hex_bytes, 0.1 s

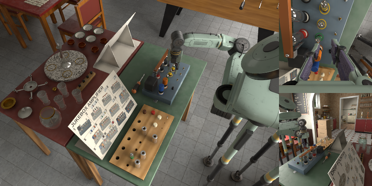R 194 1040 983, -1 100 1, 97 1 -26, 31. Base. Camera 1189, -1 79 61, 100 2 0

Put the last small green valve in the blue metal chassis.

68D7EC8037FD80283DBD0800800800
